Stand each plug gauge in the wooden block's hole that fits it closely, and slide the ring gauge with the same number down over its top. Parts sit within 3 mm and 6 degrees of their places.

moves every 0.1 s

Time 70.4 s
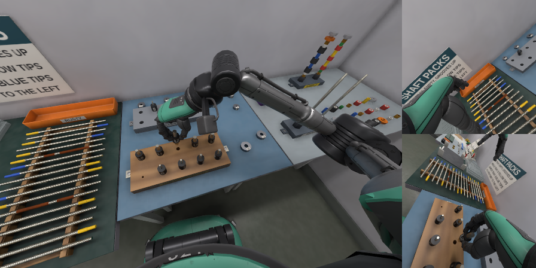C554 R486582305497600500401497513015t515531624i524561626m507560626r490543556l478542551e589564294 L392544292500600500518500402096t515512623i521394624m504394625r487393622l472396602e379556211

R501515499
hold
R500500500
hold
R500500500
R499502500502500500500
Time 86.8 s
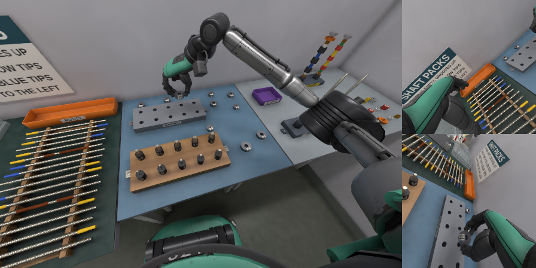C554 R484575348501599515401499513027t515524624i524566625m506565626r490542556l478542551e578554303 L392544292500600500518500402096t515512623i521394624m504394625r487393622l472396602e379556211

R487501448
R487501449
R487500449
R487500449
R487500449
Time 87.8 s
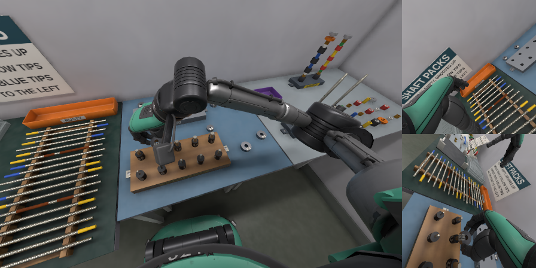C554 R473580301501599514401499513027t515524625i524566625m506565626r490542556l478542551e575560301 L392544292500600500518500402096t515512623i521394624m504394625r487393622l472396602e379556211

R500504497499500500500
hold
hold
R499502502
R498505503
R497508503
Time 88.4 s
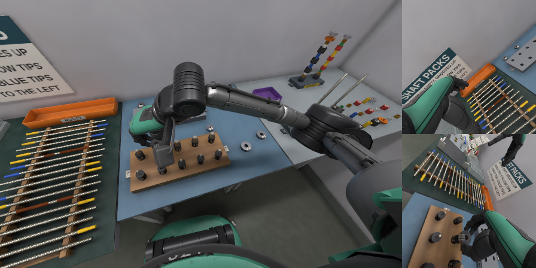C554 R472582300501599513401499513027t515524625i524566625m506565626r490542556l478542551e575561301 L392544292500600500518500402096t515512623i521394624m504394625r487393622l472396602e379556211

R498508503
R499505502
hold
hold
hold
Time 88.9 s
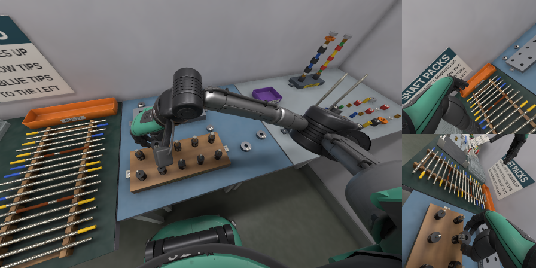C554 R471584301501599513401499513027t515524625i524566625m506565626r490542556l478542551e575562300 L392544292500600500518500402096t515512623i521394624m504394625r487393622l472396602e379556211

hold
hold
R501505499
R501509498
R501510499
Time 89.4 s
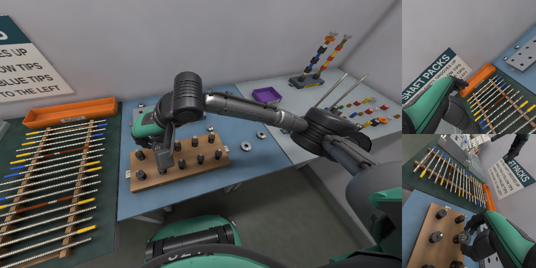C554 R471586301501599513401499513027t515524625i524566625m506565626r490542556l478542551e576563300 L392544292500600500518500402096t515512623i521394624m504394625r487393622l472396602e379556211

R500507500
R500504500t501513497r500501499
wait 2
Rt501506499i499497499m500497499
Rt500499500i500499500m500499500
R500499500i500501500m500501500r500499500
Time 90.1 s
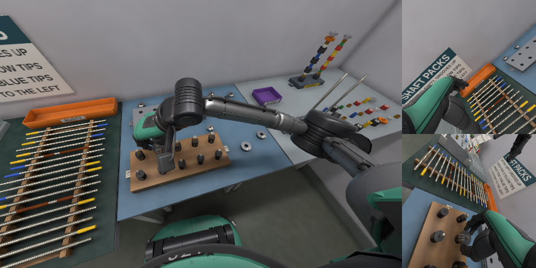C554 R471588301500599513401499513029t515522625i524567625m506565626r490543556l478542551e576564299 L392544292500600500518500402096t515512623i521394624m504394625r487393622l472396602e379556211

R500496500t500499500i500502500m500502500
R500485502t500499500i500503500m500503500
R500474508500501500500t500497500i500503500m500503500
R498473525500504500500t500492500i500508500m500510500r500499502l500499501
R496480542500507500500t500492500i500509500m500511500r500499506l500498505
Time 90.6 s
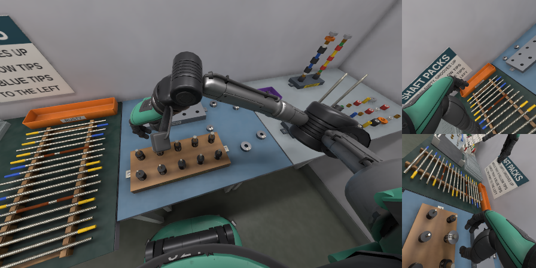C554 R471579308501599513401499517042t514517625i524574625m506574626r490541557l478541552e574560302 L392544292500600500518500402096t515512623i521394624m504394625r487393622l472396602e379556212

R495489552500508500500t500495500r500499505
R496496556501508500500l500499503
R496499556501507500500r500500502l500500502
R496499556501507500500
R495499557501508500500r500500502l501500502e484489506
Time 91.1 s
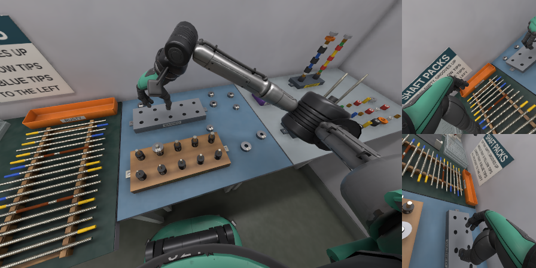C554 R468577337503599513405499530050t514514625i524579625m506579626r490541563l478539557e568556305 L392544292500600500518500402096t515512623i521394624m504394625r487393622l472396602e379556211

R495500557501508500500r500500502e482488507
R495500557501508500500l501500502
R496502556501508500500r500500502
R496507554501508500500
R496517549501507500500
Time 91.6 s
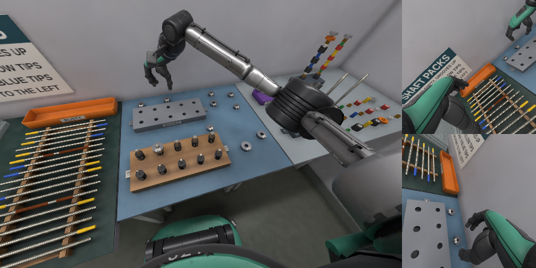C554 R466579365506599512410500543050t514514625i524579625m506579626r491540565l479539559e556550307 L392544291500600500518500402096t515512623i521394624m504394625r487393622l472396602e379556211

R497532532502505500500
R499544515
R500544504
R501533500
R500518499
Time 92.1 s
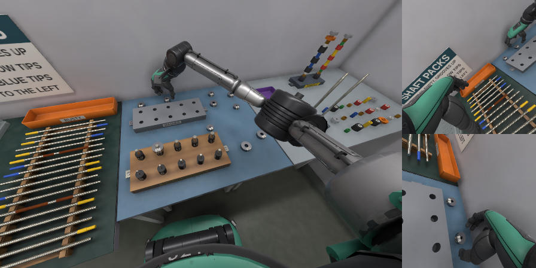C554 R465598371506599513411499546050t514514625i524579625m506579626r491541565l479539559e551556305 L392544291500600500518500402096t515512623i521394624m504394625r487393622l472396602e379556211

hold
hold
hold
R500507500t501506500i500494500m500494500
R500513500t501512500i500489500m500488500
R500511499t500512500i500488500m500487500
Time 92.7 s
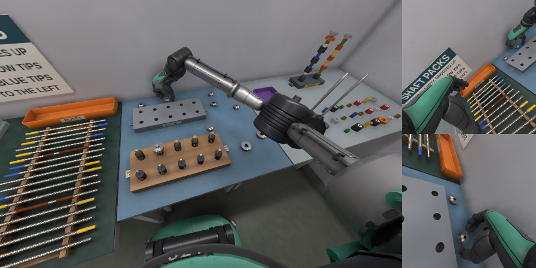C554 R465600371506599513411499546044t515517625i524575626m506576626r491541565l479539559e550558305 L392544292500600500518500402096t515512623i521394624m504394625r487393622l472396602e379556211

Rt500511500i500487500m500487500
Rt500510500i500494500m500493500
R501501500t500501499i499496499m500498499
Rt501505498m500497498
Rt501510497i499495498m500495497r499500498l500500498
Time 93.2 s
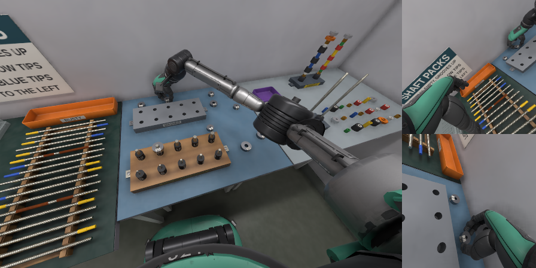C554 R465602371506599513411499546024t515526625i524565626m506564626r491541565l479539559e551558304 L392544292500600500518500402096t515512623i521394624m504394625r487393622l472396602e379556211

R501500500t501513496i499494498m500494497r499500497
R501498500t501512497r500500497l501500497e501496501
R500491500i499493498r500500497e501493502
R500481500r500500497l501500498
R499467499r500500497l500500498
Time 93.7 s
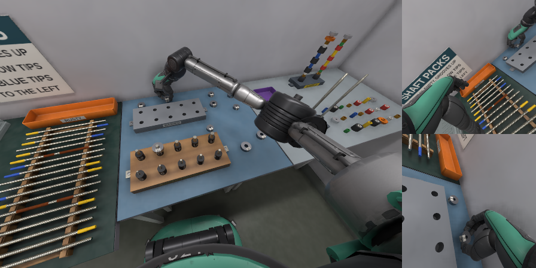C554 R465599371506599513411499546022t515527624i524565625m507564625r490540561l479539556e551556305 L392544292500600500518500402096t515512623i521394624m504394625r487393622l472396602e379556211

R500455499
R501450494500498500500r500501497l500500498
R504453486499494500500
R509467471499489500500r500501498l500501498
R514483457500485500500e534504499
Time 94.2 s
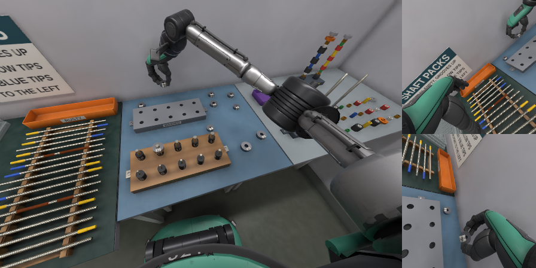C554 R467577365505599513408499539022t515527624i524565625m507564625r490541557l479540553e555550307 L392544292500600500518500402096t515512623i521394624m504394625r487393622l472396602e380556211

R517495448500483500500
R517499446499483500500r499501499l500501499
R517500446499483500500
R517501446499483500500
R517501446498483500500
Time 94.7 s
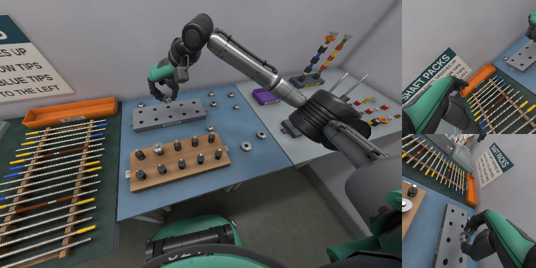C554 R475575338500599516400498510022t515527624i524565625m507564625r490542556l478541552e574555304 L392544292500600500518500402096t515512623i521394624m504394625r487393622l472396602e379556211

R517501446498482500500
R516501447499482500500e524504490
R516501447499483499500
R517501446499483499500
R517501446499483500500
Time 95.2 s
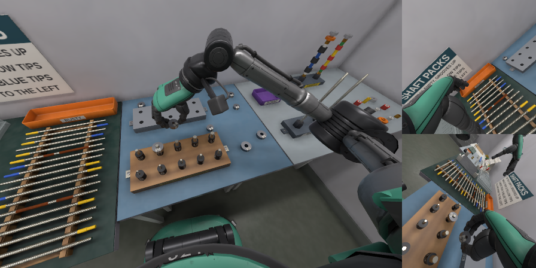C554 R484575311496599515402499479022t515527624i524565625m507564625r490542556l478541551e586558298 L392544292500600500518500402096t515512623i521394624m504394625r487393622l472396602e379556211

R516503448499483500500
R515506451498484500500
R511511463498486500500
R507515477499490500500
R503512490499495500500
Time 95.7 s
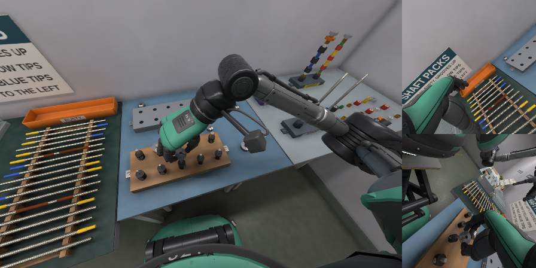C554 R491579290492599513411499455022t515527624i524565625m507564625r490542556l478541551e593561293 L392544292500600500518500402096t515512623i521394624m504394625r487393622l472396602e379556211

hold
hold
hold
R499502500
R498505500
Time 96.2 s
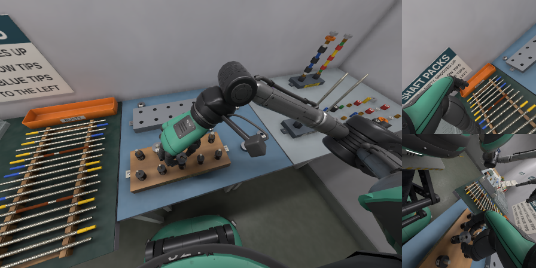C554 R491581289492599512411498454022t515527624i524565625m507564625r490542556l478541551e593562292 L392544292500600500518500402096t515512623i521394624m504394625r487393622l472396602e379556211

R497508501
R497508501
R498505501
hold
hold
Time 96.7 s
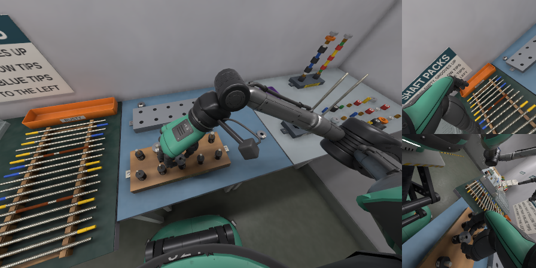C554 R490584290492599511411498454022t515527624i524565625m507564625r490542556l478541551e593563292 L392544292500600500518500402096t515512623i521394624m504394625r487393622l472396602e379556211

hold
R501505499
R501509499
R501510499
R501508500
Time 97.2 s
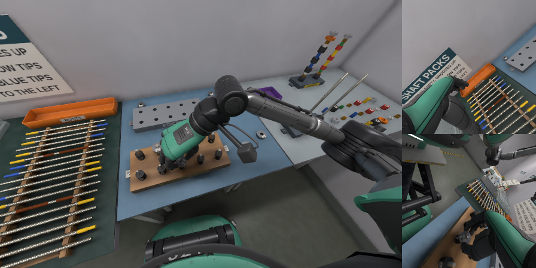C554 R490587289492599512411498454022t515527624i524565625m507564625r490542556l478541551e593564291 L392544292500600500518500402096t515512623i521394624m504394625r487393622l472396602e379556211

hold
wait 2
Rt500506499i499497500m500497500
R500499500t500501500i500499500m500499500
Rt500499500i500501500m500501500
R500496500t500499500i500502500m500502500
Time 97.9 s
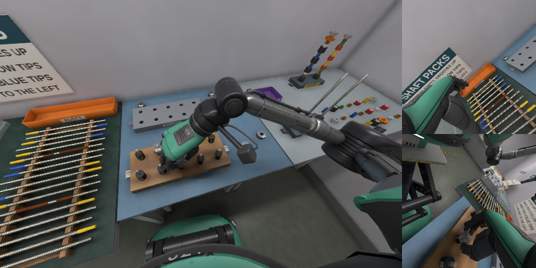C554 R490588290492599512411498454025t515525624i524566626m507565626r490542556l478541551e594564291 L392544292500600500518500402096t515512623i521394624m504394625r487393622l472396602e379556211

R501485502500501500500t500498500i500502500m500502500
R504473507500502500500t500497500i500503500m500503500
R512473522499506500500t500492500i500508500m500510500r500500503l500499501
R520480538498510500500t500488500i500512500m500514500r500499504l501497503
R526490548498513499500t500491500r501497504l501498505
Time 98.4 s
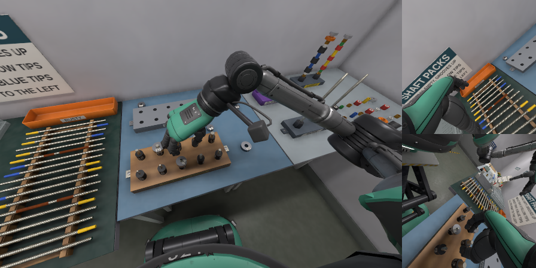C554 R495578298493599511408498462043t515517624i524575626m507575626r490542559l478540553e596560292 L392544292500600500518500402096t515512623i521394624m504394625r487393622l472396602e379556211

R527496550498513499500i499506500r500499505e517488492
R527499550498513500500r500500504l501500503e515489493
R527499551498513500500r500501503
R527500551498513500500r500500502l500500502
R527500551498513499500r500500502
